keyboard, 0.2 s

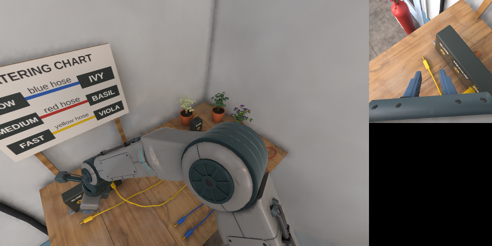R -320 586 230, -45 89 -6, -15 -1 99, 36. Base. Head 46 43. Camera 1549, 0 68 73, 100 0 0

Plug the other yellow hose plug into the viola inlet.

> a16 f4 s10 k1 q13 j2
